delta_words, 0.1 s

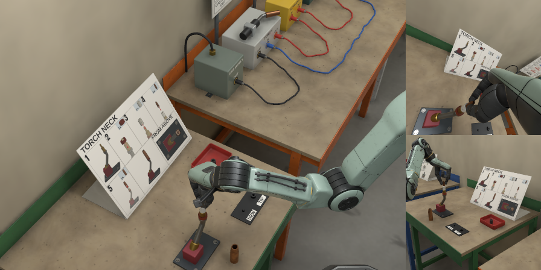R -23 1202 873, -1 100 0, -51 0 86, 0, tips 19 42 148, 22 67 150, 8 54 77, -13 51 68. Camera 1434, -1 73 68, 100 2 0

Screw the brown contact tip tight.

R right 0 cw 7 open 1t502503499i500497499m500500499r500501500
